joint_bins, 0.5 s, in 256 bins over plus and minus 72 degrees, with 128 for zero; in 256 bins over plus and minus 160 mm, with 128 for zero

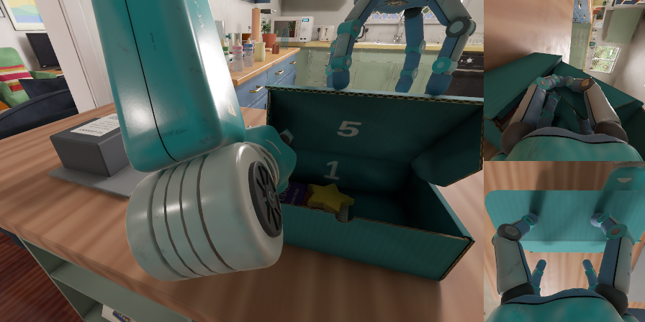R joints 92 22 -71 68 104 -99 18, 455 -22 1051, -23 -2 -97, 65 74 -17, 100, tips 0 -57 123, 56 0 123, 0 57 123, -56 0 123. L joints 98 13 -126 119 22 -104 20, 448 92 947, 95 6 -30, 16 74 65, 2, tips 0 7 123, 7 0 122, 0 -8 124, -7 0 122. Torso joints 488. Base. Head 20 31. Camera 161 30 1105, 80 29 -52, 34 -94 0

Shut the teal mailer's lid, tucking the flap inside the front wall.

125 127 127 127 127 130 126 204 128 128 128 128 128 128 128 128 128 128 128 128 128 128 128 128 128 128 128 0 128 128 128 128 128 128 128 128 128 128 128 128 128 128 128 128 128 128
